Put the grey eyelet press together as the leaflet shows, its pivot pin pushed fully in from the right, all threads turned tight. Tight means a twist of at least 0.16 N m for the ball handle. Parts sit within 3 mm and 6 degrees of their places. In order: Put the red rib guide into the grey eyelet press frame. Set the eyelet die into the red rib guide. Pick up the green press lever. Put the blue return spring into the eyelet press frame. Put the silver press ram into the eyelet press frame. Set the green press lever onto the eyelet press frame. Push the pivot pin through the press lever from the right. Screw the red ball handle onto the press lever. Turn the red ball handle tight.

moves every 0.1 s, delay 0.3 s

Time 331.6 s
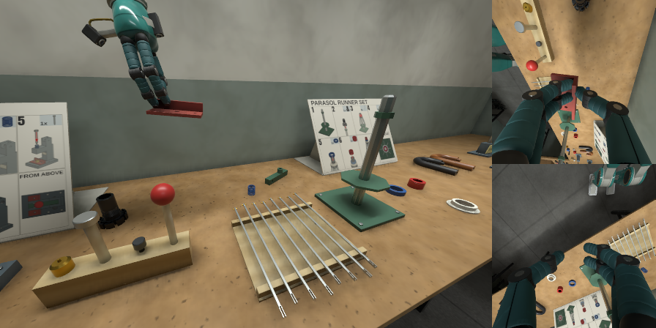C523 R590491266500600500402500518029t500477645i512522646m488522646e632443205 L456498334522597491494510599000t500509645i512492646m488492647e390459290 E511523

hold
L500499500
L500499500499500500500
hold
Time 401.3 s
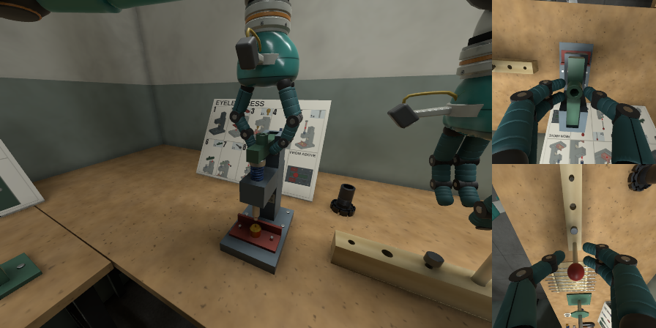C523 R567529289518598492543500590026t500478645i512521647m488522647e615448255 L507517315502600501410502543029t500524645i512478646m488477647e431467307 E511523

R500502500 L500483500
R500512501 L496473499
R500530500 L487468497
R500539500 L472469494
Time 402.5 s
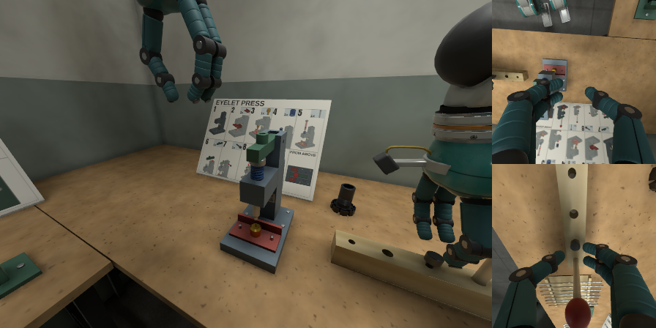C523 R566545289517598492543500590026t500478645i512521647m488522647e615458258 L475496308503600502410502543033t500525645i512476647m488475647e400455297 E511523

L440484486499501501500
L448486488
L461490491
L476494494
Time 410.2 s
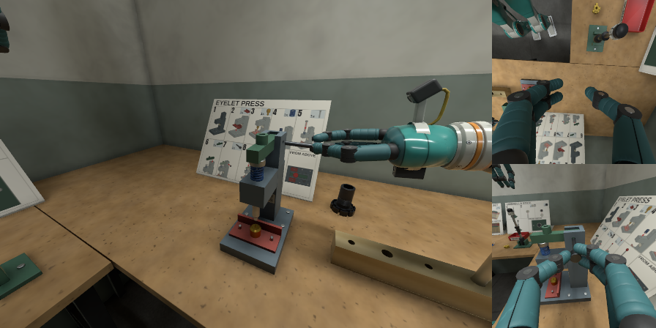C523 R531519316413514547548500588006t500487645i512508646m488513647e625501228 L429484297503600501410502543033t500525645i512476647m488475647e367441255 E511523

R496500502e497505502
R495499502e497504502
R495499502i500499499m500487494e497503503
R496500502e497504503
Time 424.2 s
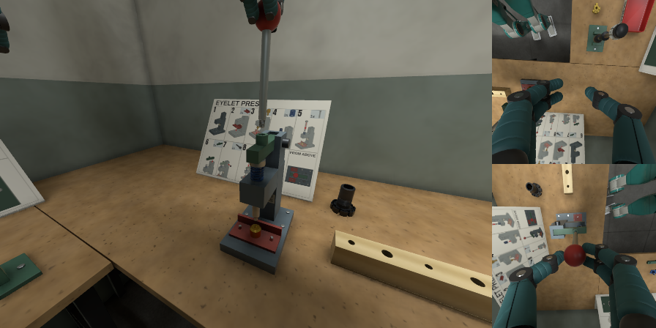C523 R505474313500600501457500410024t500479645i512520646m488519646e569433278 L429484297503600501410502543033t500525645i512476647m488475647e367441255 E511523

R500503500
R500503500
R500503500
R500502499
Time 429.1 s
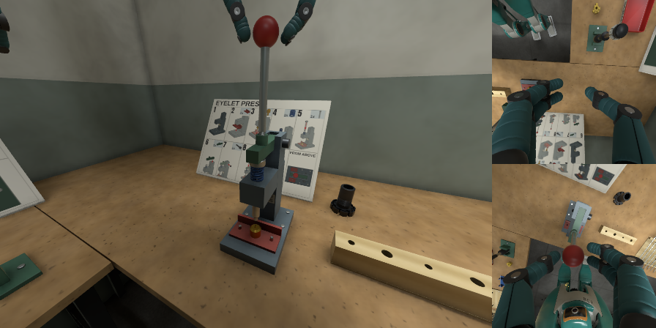C523 R505478312498600500600502504040t500471645i512527646m488528647e563411266 L429484297503600501410502543033t500525645i512476647m488475647e367441255 E511523

R500500499500441500500e503512508
R500500500500442499500
R500499500500442500500e502510506
R501500500500441500500
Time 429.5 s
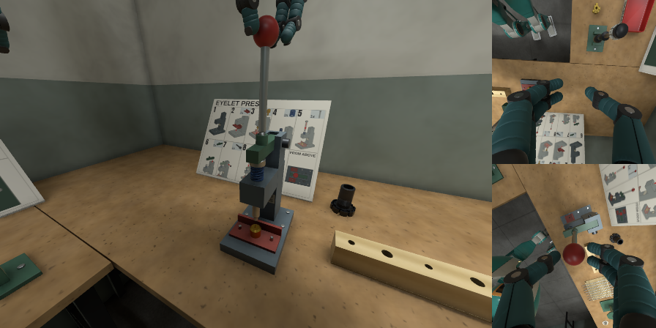C523 R505478312499600498561502579040t500471645i512528646m488528647e566417270 L429484297503600501410502543033t500525645i512476647m488475647e367441255 E511523

R502499500500441500500
R501500500499441500500e505512505
R501500500499442500500
R500500501500442501500e502508504
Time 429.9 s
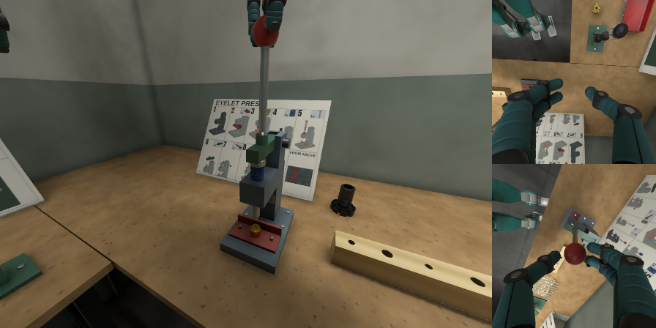C523 R505478312501600499479501598040t500471645i512528646m488528647e568422273 L429484297503600501410502543033t500525645i512476647m488475647e367441255 E511523

R500500501499441501500
R501499501499441500500
R500500501499442500500e500509504
R500501502500442500500
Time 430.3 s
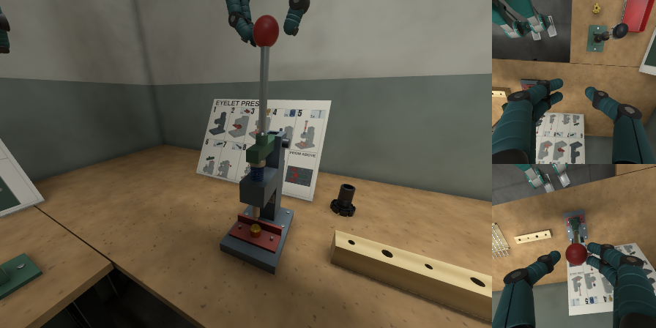C523 R506478312500600500411500546040t500471645i512528646m488528647e569426275 L429484297503600501410502543033t500525645i512476647m488475647e367441255 E511523

R499500502500441500500
R499500501499441500500
R499500501499441500500e498509504
R499500501499441500500
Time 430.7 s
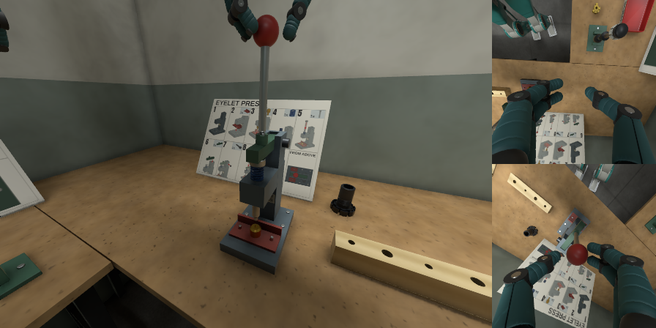C523 R506478313501600500407501462040t500471645i512528646m488528647e570431277 L429484297503600501410502543033t500525645i512476647m488475647e367441255 E511523

R498500500500441500500t500504500i500496500m500495500e498507503
R498501500499441500500t500505500i500495500m500494500
R499500500499442500500t500505500m500494500e498505502
R499500500499442500500t500505500i500495500m500499499e499497499
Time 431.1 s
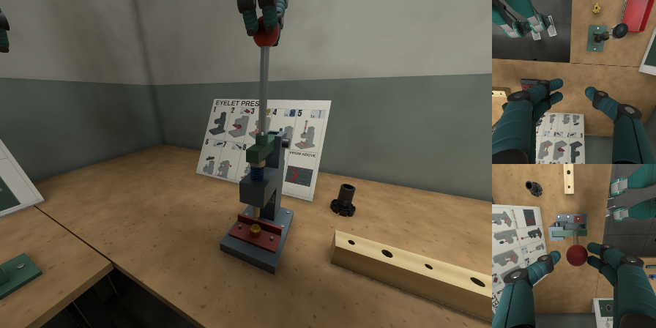C523 R505478313500600500470500405039t500471645i512527646m488528647e569436279 L429484297503600501410502543033t500525645i512476647m488475647e367441255 E511523

R499500500500446500500t500505500i500495500e501496498
R499500500500466500500t500505500i500495500
R499500500500487500500t500507497i500495498m500491498
Rt500515494i500489496m500484496
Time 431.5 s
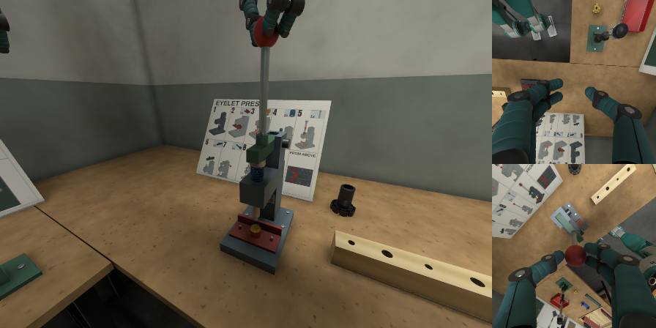C523 R505478313501600500553499415029t500477646i512522647m488524647e568437279 L429484297503600501410502543033t500525645i512476647m488475647e367441255 E511523

R500500499t500515494i500488496
Rt500516494m500485496
R500500500500504500500
R500500500500525500500
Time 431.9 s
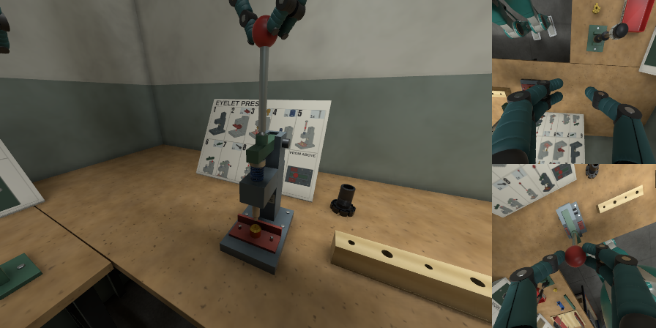C523 R505478313501600500570499428025t500479645i512520646m488522646e568437279 L429484297503600501410502543033t500525645i512476647m488475647e367441255 E511523

R501500500500547500500e501492497
R502500500500557500500
R502500500500559500500t500517493i500489496
R502500500500559500500t500519492i500487496m500483495e502490496
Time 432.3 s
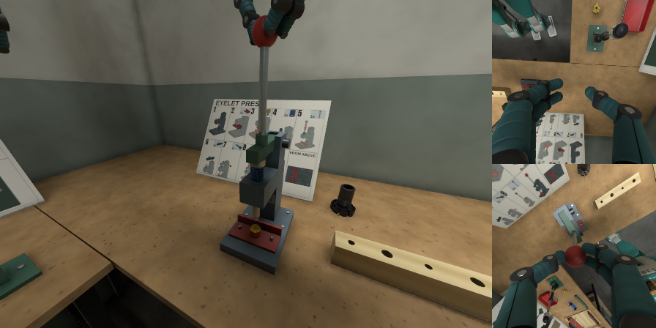C523 R505478313501600500550499413025t500479645i512520646m488522646e568437279 L429484297503600501410502543033t500525645i512476647m488475647e367441255 E511523

R502500500500559500500t500522491i500485495m500481494
R502500500500560499500t500522490i500484494m500480493
R502500499500559499500e502490495
R502500499501559500500
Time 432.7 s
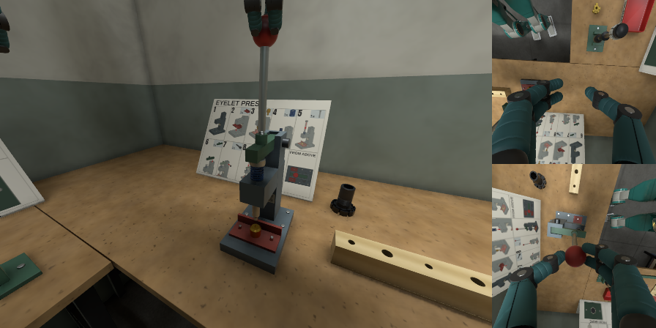C523 R505477313500600499466499406024t500480645i512520646m488522647e569433278 L429484297503600501410502543033t500525645i512476647m488475647e367441255 E511523

R502500499501559500500e502488495
R501501499500559500500
R500501499500559500500e499487493
R500501499500560499500
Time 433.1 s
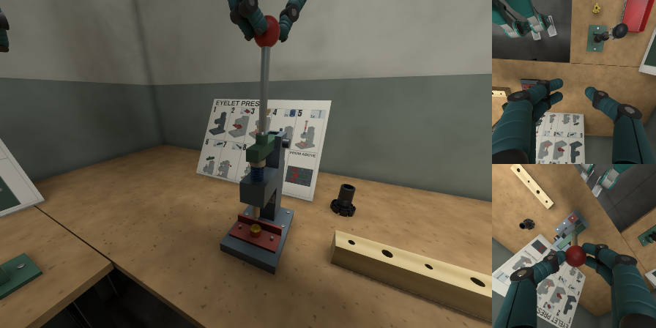C523 R506478312499600499406499467024t500480645i512520646m488522647e570429276 L429484297503600501410502543033t500525645i512476647m488475647e367441255 E511523

R500500500500560499500e496486493
R500500500500559500500
R500501500500559500500e496487493
R500501500500559500500
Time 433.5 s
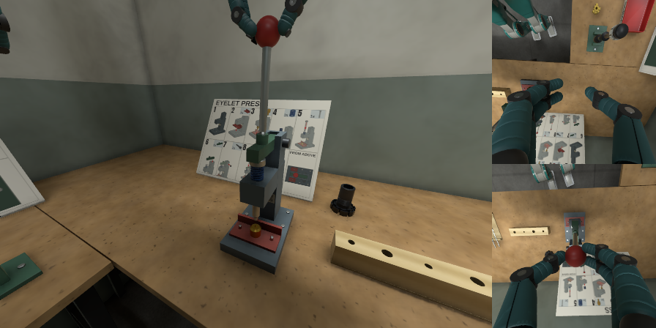C523 R505478312499600500415499552024t500480645i512520646m488522646e570424273 L429484297503600501410502543033t500525645i512476647m488475647e367441255 E511523

R499500500500559500500e494486492
R499500501500560499500
R499500501500559499500e489486492
R498500501501559500500
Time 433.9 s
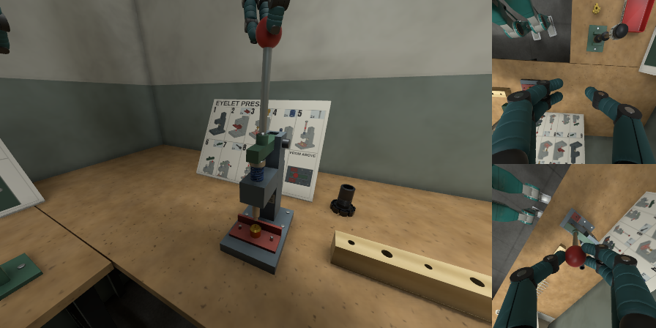C523 R505478311499600500485499599024t500480645i512520646m488522646e568418270 L429484297503600501410502543033t500525645i512476647m488475647e367441255 E511523

R499500501501559500500e489486491
R500500501500559500500
R499500502500559500500t500516494i500488496m500485495e487487491
R500500502500559500500t500506498i500496499m500495499
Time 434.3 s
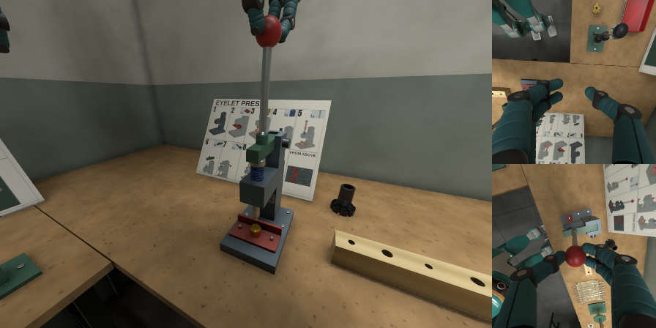C523 R504478312500600501567500574024t500480645i512520646m488522646e564412267 L429484297503600501410502543033t500525645i512476647m488475647e367441255 E511523

R500500501501555499500t500499500i500501500m500501500e486488490
R500500501501535499500t500498500i500502500m500502500
R500500500500513500500t500497500i500503500m500503500
Rt500497500i500504500m500504500
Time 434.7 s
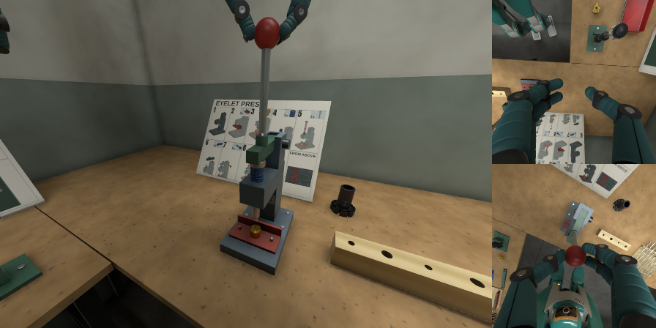C523 R504478313500600500600500496025t500479645i512520646m488523647e559407263 L429484297503600501410502543033t500525645i512476647m488475647e367441255 E511523

Rt500494500i500506500
R500500500500498500500
R500501499500480500500e509509508
R500501499500457500500
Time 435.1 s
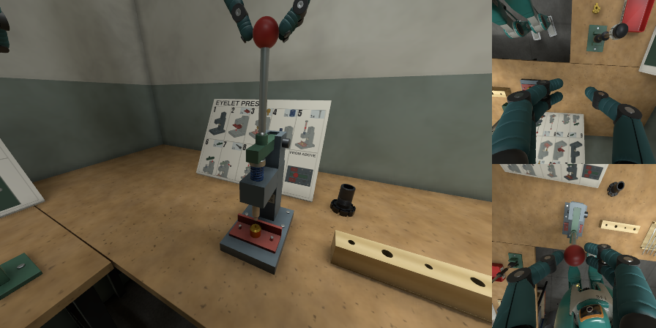C523 R504478313500600500597500475033t500475645i512524646m488527647e556405262 L429484297503600501410502543033t500525645i512476647m488475647e367441255 E511523

R501501499499445500500
R501500498499442500500
R500500498499441500500e510512508
R501500499499441500500
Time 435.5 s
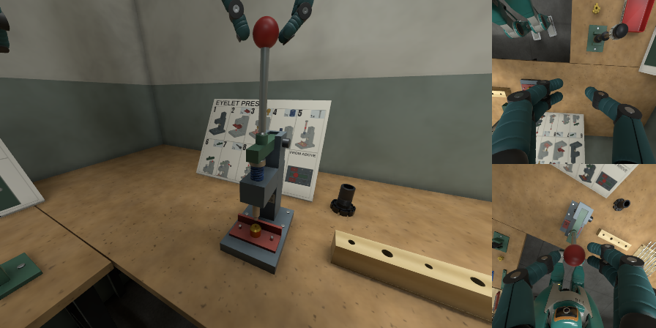C523 R504478312500600501599500516040t500471645i512528646m488528647e560408264 L429484297503600501410502543033t500525645i512476647m488475647e367441255 E511523

R501500499499442500500
R502502500499442500500e508513507
R502500500500442500500
R501500500499442500500e506512506
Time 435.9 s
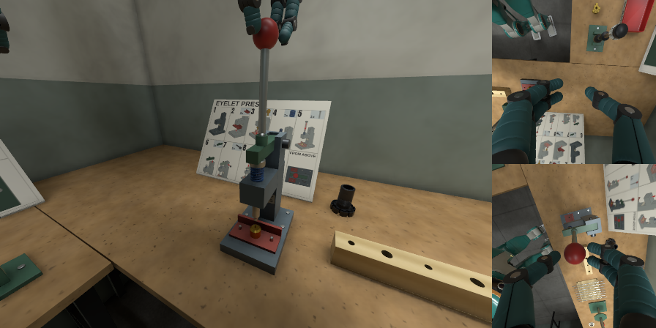C523 R505478312500600500551500586040t500471645i512528646m488528647e565415268 L429484297503600501410502543033t500525645i512476647m488475647e367441255 E511523

R501500500499442500500
R501501501499442500500e504512506
R501501501499441500500
R501500501499441500500e503512506
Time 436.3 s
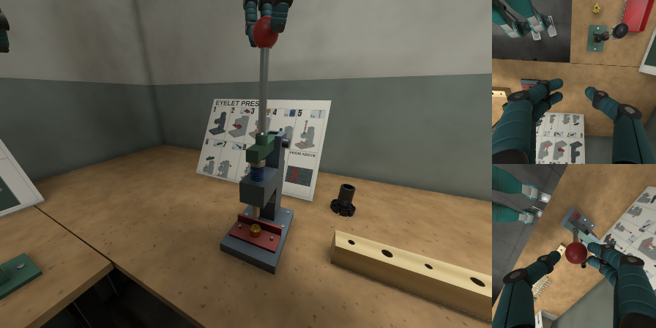C523 R506478312500600500467500594040t500471645i512528646m488528647e568420271 L429484297503600501410502543033t500525645i512476647m488475647e367441255 E511523

R500500502500441500500e502507503
R500500502500441500500e500504502
R500502501499442500500
R499499501499442500500
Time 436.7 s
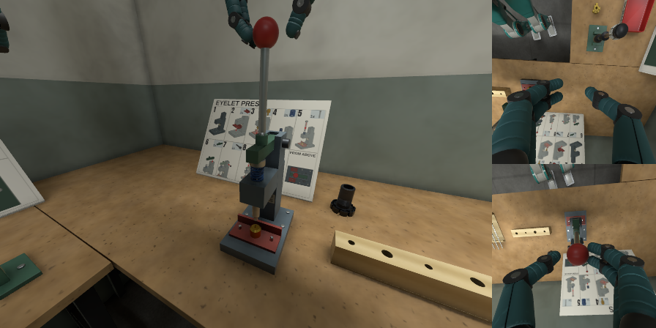C523 R506479312500600500407500536040t500471645i512528646m488528647e570426274 L429484297503600502410502543033t500525645i512476647m488475647e367441255 E511523

R499500501499442500500e499510505
R499500501499442500500
R499500501500442500500e499509504
R499500501500441500500t500502500i500498500m500497499
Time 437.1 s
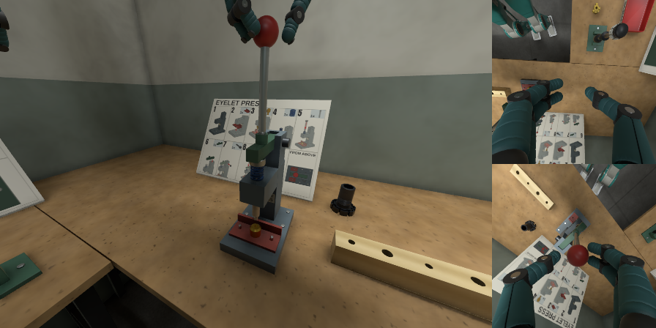C523 R506478313500600500413500451040t500471645i512528646m488528647e570429276 L429484297503600501410502543033t500525645i512476647m488475647e367441255 E511523

R498500501500441500500t500504500i500495500m500494499e498506503
R498502500499442500500t500504500m500495500
R498499500499442500500t500504500i500495500m500499500
R499498499500443500500t500504500i500495500m500502500e498507503
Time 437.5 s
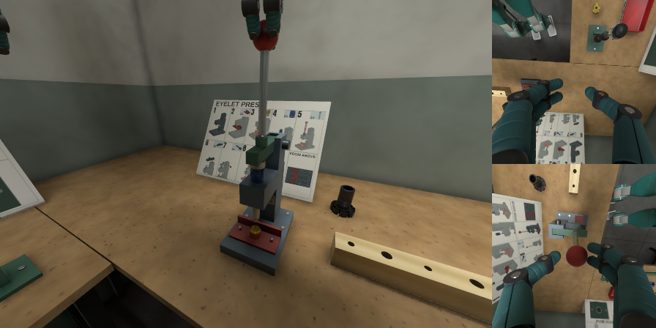C523 R505479313500600500481500402038t500472645i512527646m488527646e569434278 L429484297503600501410502543033t500525645i512476647m488475647e367441255 E511523

R500501499500461500500t500504500i500495500
R500500500500484500500t500504500i500495500
R499501500t500501500i500499500m500498500
Rt500509497i500493497m500492498
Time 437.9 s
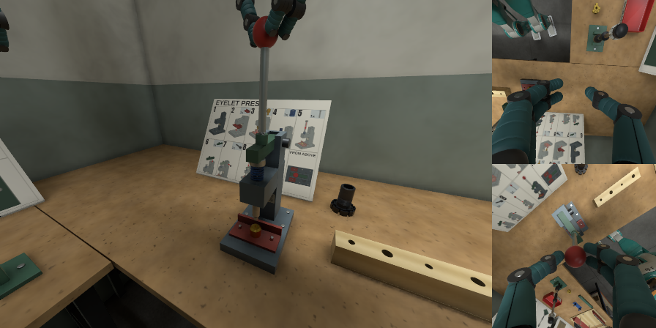C523 R505478313500600500560500420030t500477645i512522647m488525646e569437279 L429484297503600501410502543033t500525645i512476647m488475647e367441255 E511523

Rt500516493i500487495m500486496
Rt500520491i500484494m500485495
R500500500500507500500t500519493i500485495m500486496
R501500500500529500500t500514495i500488496m500489497e500493498
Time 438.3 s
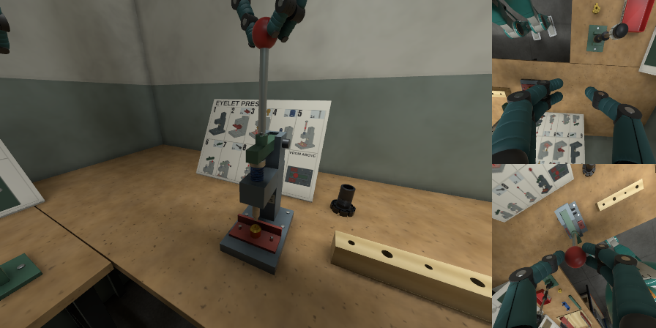C523 R505479313500600500565500424026t500479645i512520646m488523646e569438279 L429484297503600501410502543033t500525645i512476647m488475647e367441255 E511523

R502500500500549500500
R502500500501557500500
R502500500501558500500t500516494i500486496m500487497e502490496
R502500500500559500500t500519493i500485495m500485496
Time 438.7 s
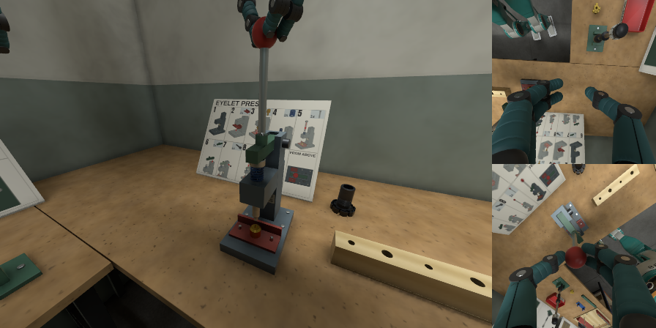C523 R505479313500600500540500409025t500480644i512519646m488523646e569437279 L429484297503600501410502543033t500525645i512476647m488475647e367441255 E511523

R501500500500559500500t500521491i500483494m500483495
R501500500500558500500e500490496
R502500499501559500500i500482493
R502500499501559499500
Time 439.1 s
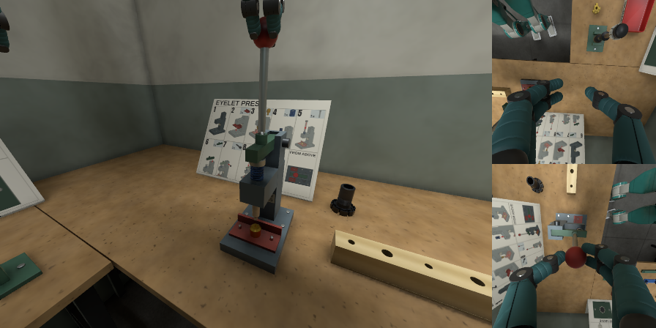C523 R506479313500600500457500410024t500480644i512519646m488523646e570433278 L429484297503600501410502543033t500525645i512476647m488475647e367441255 E511523

R501500499500559500500e499489496
R500500500500558500500
R501500500500558500500e499487493
R500501499500559500500t500518492i500484494m500485495
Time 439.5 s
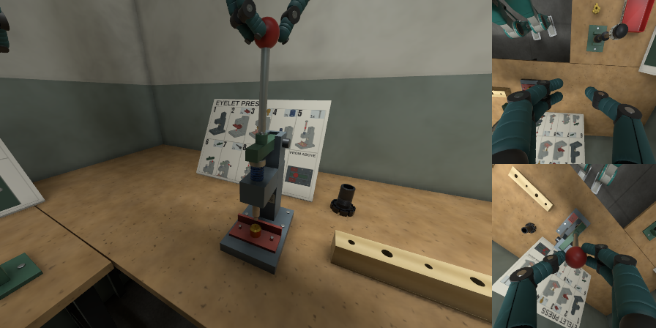C523 R506479312500600500403500475024t500480644i512519646m488523646e570429276 L429484297503600501410502543033t500525645i512476647m488475647e367441255 E511523

R500501499501559499500t500520492i500483494m500483495
R500501499501558499500t500521491e495486493
R500501500501558500500
R500500501501559500500
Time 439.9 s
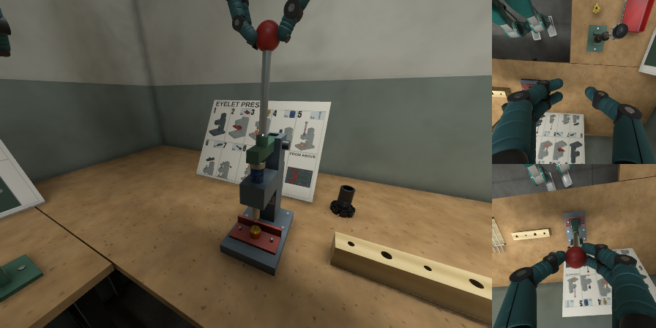C523 R506479312500600500419500558024t500480644i512519646m488523646e569425273 L429485297503600501410502543033t500525645i512476647m488475647e367441255 E511523

R500500501500559500500e494486492
R499500501500559500500
R499500501501558500500
R499500502501558500500e491486491
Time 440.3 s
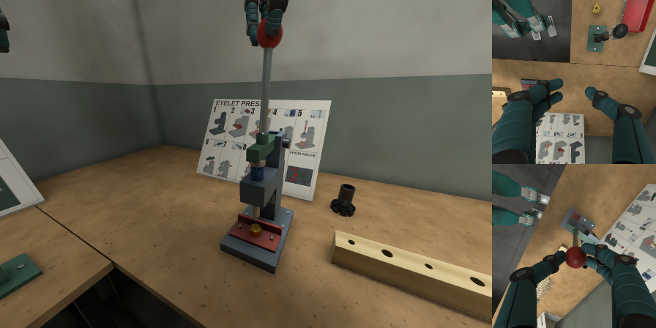C523 R505479311500600500492500600024t500480644i512519646m488523646e567419271 L429484297503600501410502543033t500525645i512476647m488475647e367441255 E511523

R499500502501558500500
R499500502501558499500
R500500501500559499500t500514495i500489496m500489496e488487491
R501500501500559500500t500503499i500497499m500497499
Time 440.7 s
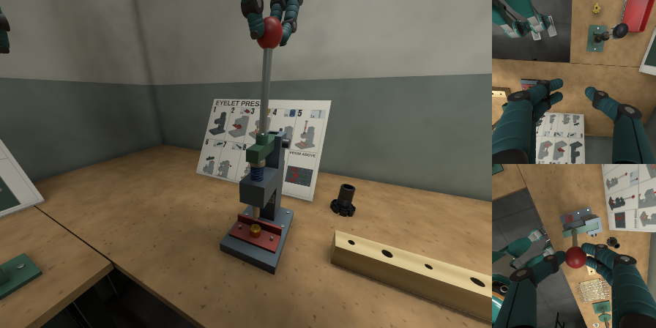C523 R504479312500600500571500570024t500480644i512519646m488523646e564413267 L429484297503600501410502543033t500525645i512476647m488475647e367441255 E511523

R500500501501551500500t500499500i500501500m500501500e488488490
R500500501501529500500t500498500i500502500m500502500
R500500500500510499500t500497500i500503500m500503500
Rt500495500i500506500m500504500
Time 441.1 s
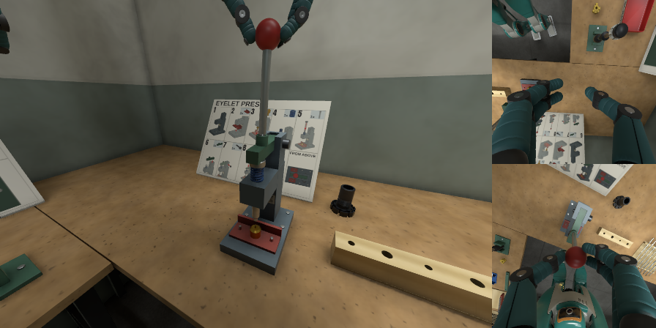C523 R505479313500600500600500492026t500479645i512520646m488524646e559408264 L429484297503600501410502543033t500525645i512476647m488475647e367441255 E511523

Rt500494500i500506500
R500500499500495500500m500501500
R499500499500475500500e513511509
R500500499500454500500t500499501
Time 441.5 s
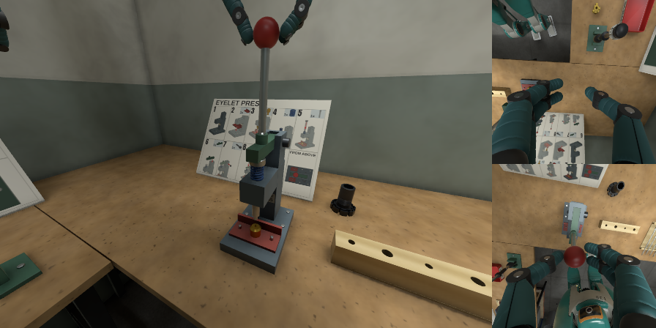C523 R504479313501600500597499475035t500474645i512525646m488528647e557406262 L429484297503600501410502543033t500525645i512476647m488475647e367441255 E511523

R501500500500444501500
R500500499499442501500e510512508
R500500498499442500500
R500499498500442500500
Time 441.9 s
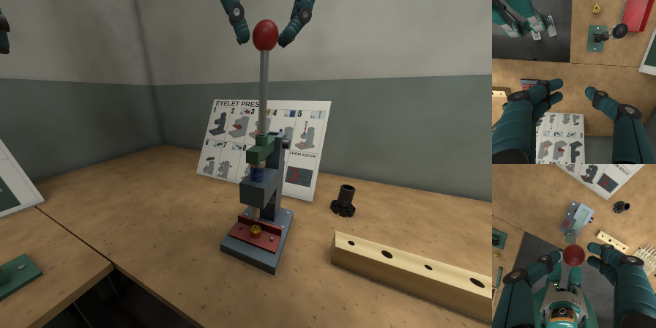C523 R504479312500600501598500521040t500471645i512528646m488528647e561410265 L429484297503600501410502543033t500525645i512476647m488475647e367441255 E511523

R501500499500442500500e508512507
R502500500500442500500
R502500500499442500500
R501500500499441500500e504512507
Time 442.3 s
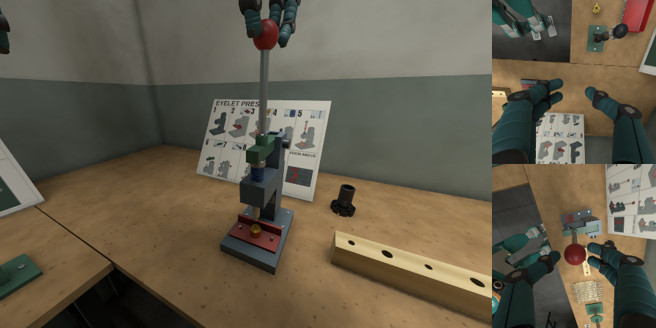C523 R505479312500600501547500588040t500471646i512528646m488528647e566416269 L429484297503600501410502543033t500525645i512476647m488475647e367441255 E511523

R501500501500441500500
R501500501500442500500
R501500501499442499500e503513506
R501500501500442499500e501508504
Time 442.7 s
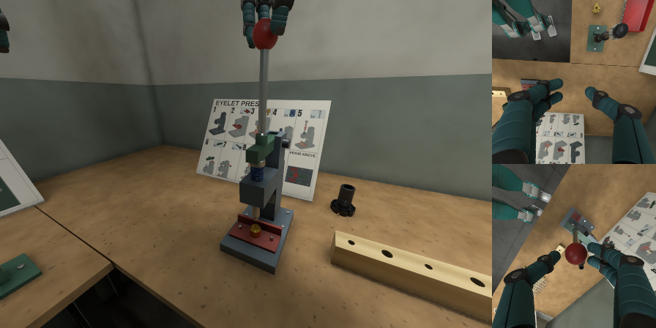C523 R505479312499600500462499593040t500471646i512528646m488528647e568421272 L429484297503600501410502543033t500525645i512476647m488475647e367441255 E511523

R500500501500442500500e501503501
R500501501499442500500
R500499502500441500500
R499500501500441500500e500511505
